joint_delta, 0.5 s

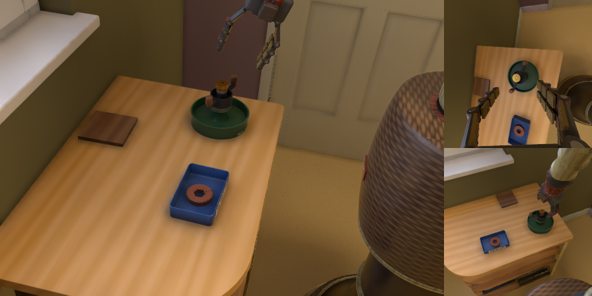R joints 18 -1 43 108 3 9 -123, 525 -162 944, 33 -10 -94, -93 -22 -31, 90. Torso joints 254. Base. Camera 349 854 1479, 15 -76 -63, -97 -25 7

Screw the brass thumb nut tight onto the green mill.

done
